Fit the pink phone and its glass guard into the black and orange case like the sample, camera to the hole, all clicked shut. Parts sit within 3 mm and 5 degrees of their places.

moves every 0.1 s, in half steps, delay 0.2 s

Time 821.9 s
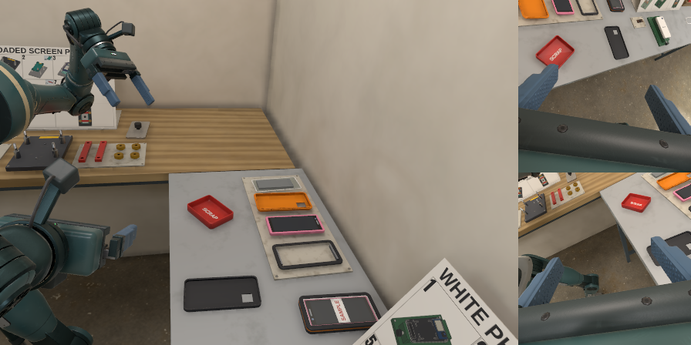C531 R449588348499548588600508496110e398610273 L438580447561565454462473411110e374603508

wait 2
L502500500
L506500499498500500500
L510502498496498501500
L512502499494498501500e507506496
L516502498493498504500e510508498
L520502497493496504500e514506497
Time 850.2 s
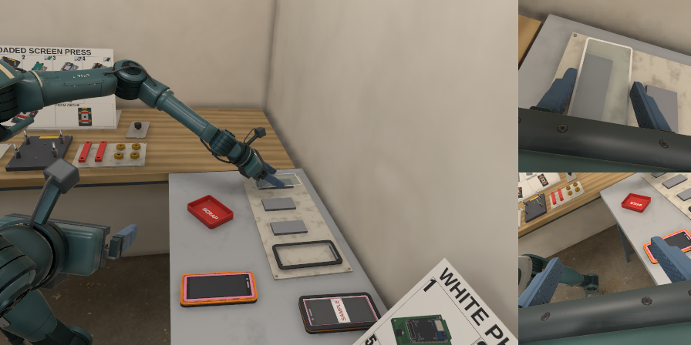C531 R449588348499548588600508497110e398610273 L526644481577560520526500403068e420580491

L463484390500504500500e509490494
L462492388500504500500e516494482
L462496388500504500500e521498478
L462496388500504500500e528500471
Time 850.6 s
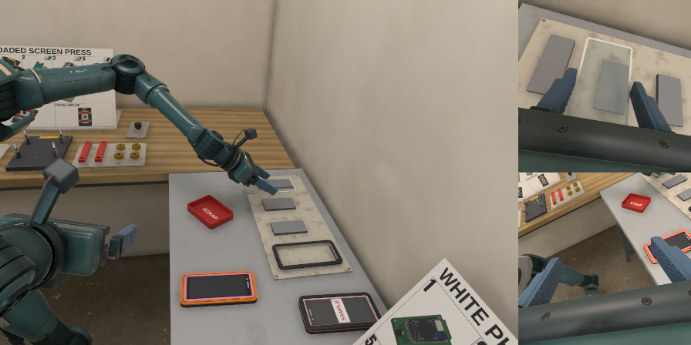C531 R449588348499548588600508496110e398610273 L519641461577560519524500403068e421578490

L462498388500504500500e531502466
L462500388500506500500e533502459
L463502390500506500500e536504454
L461504390500504500500e538504445
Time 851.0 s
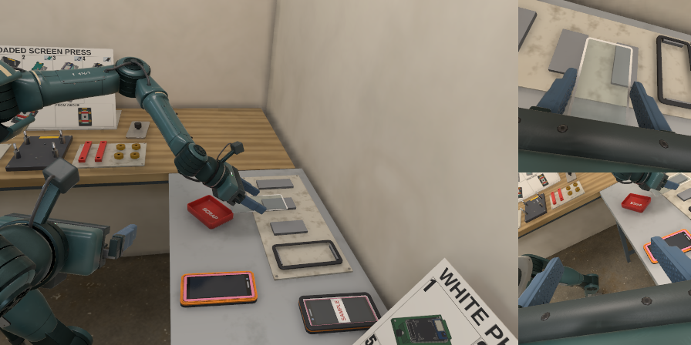C531 R449588348499548588600508496110e398610273 L512640438578560516520500402068e427578483

L461506388500504500500e540506437
L462508388500504500500e539510431
L463510390500504500500e536512427
L463510390500504500500e534514420
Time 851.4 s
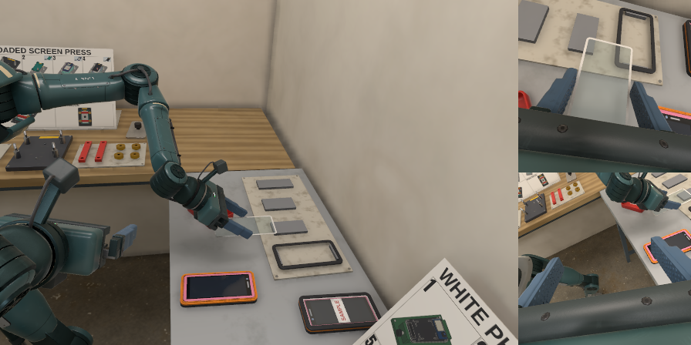C531 R449588348499548588600508496110e398610273 L503641412579560514517500401068e435579471

L463514392500504500500e529516417
L467524399500504500500e523526416
L470534411e516530422
L480540443e509530442
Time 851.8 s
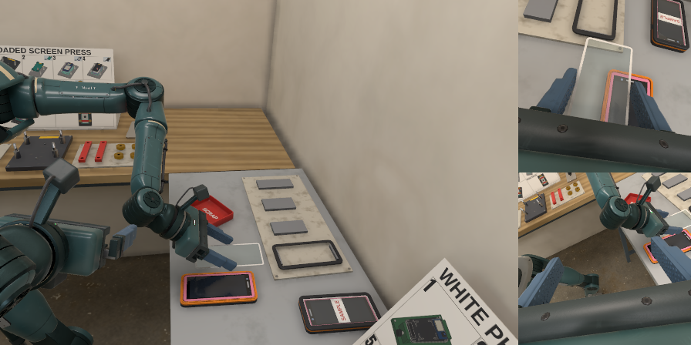C531 R449588348499548588600508497110e398610273 L496645390579560512515500401068e441583454

L491534473
L499518494
hold
L500500500
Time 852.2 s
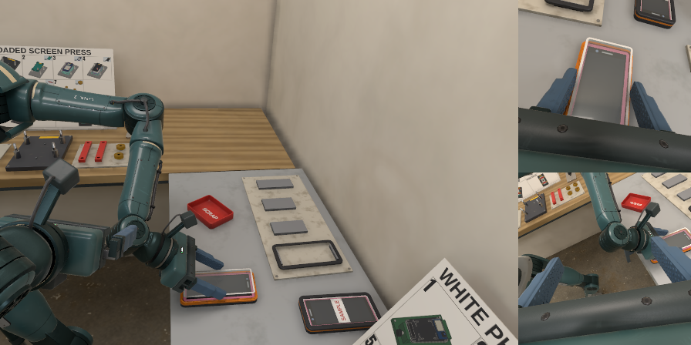C531 R449588348499548588600508496110e398610273 L494651384579560512515500401068e442587446

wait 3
L499502502
L499504502
L500506500
L500504500
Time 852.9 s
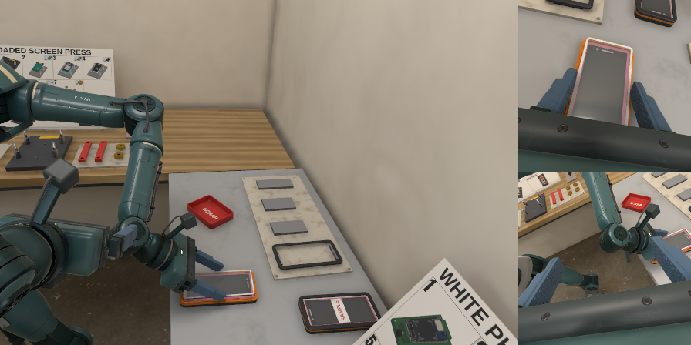C531 R449588348499548588600508496110e398610273 L494651384579560511514500401068e442588446

L500502500500500500510
hold
hold
hold
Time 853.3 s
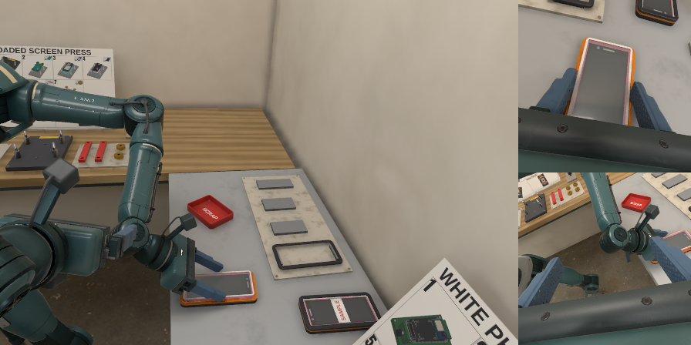C531 R449588348499548588600508496110e398610273 L494652385579560511514500401077e442588446

hold
hold
L502480501500500500519
L508458506
L530444522500498500500
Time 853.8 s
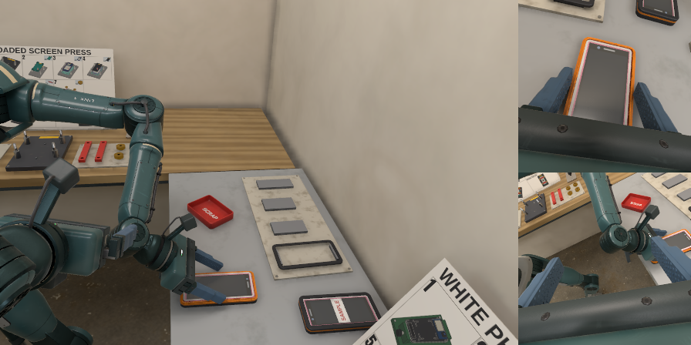C531 R449588348499548588600508496110e398610273 L494651385579560511514500401083e442587446

L552448537500496500500
L573462548500496500500
L579480555500496500500e497482521
L584492558500496500500
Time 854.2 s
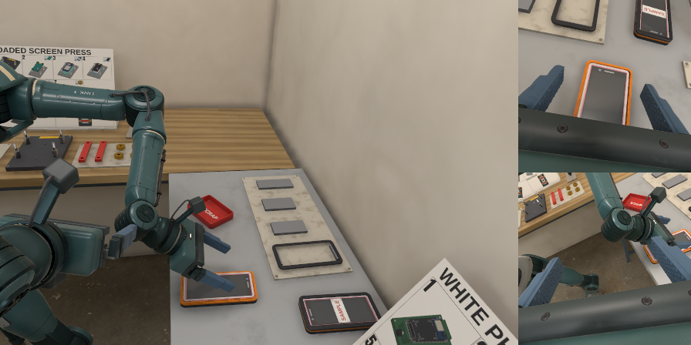C531 R449588348499548588600508496110e398610273 L503641391579560513516500401097e441582452

L584498556500496500500
L584502558500496500500
L579502555
L567502546500498500500
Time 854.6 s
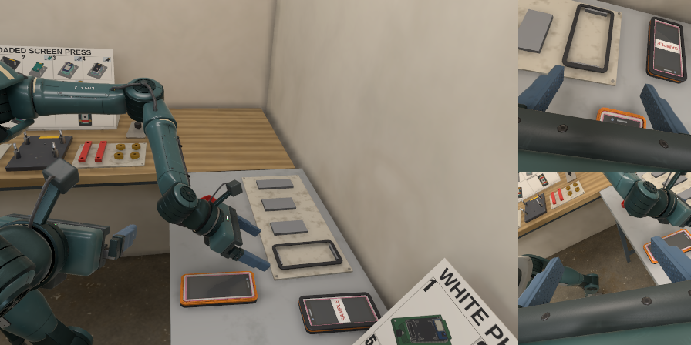C531 R449588348499548588600508496110e398610273 L521640403578560515519500402097e441581455

L550500535
L527500518
L510500506
hold
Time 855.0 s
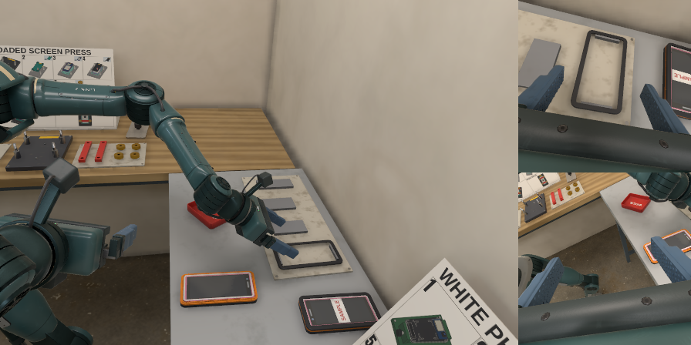C531 R449588348499548588600508496110e399610273 L532640411578561516520500402097e441582454

hold
L517516502500500500497
L534532504500500500497
L547546505
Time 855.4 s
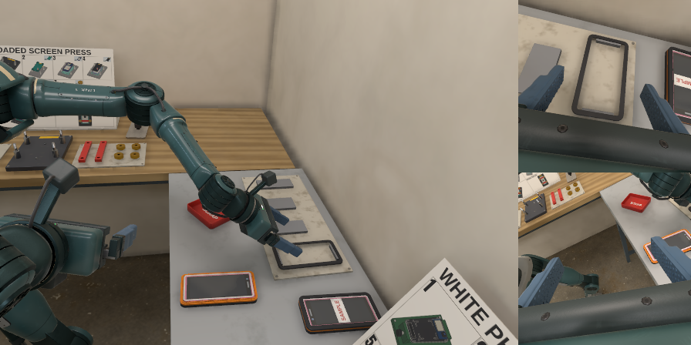C531 R449588348499548588600508496110e398610273 L534642412578561516520500402094e441583453

L548546505
L540538503500498498500
L527526502
L512512499
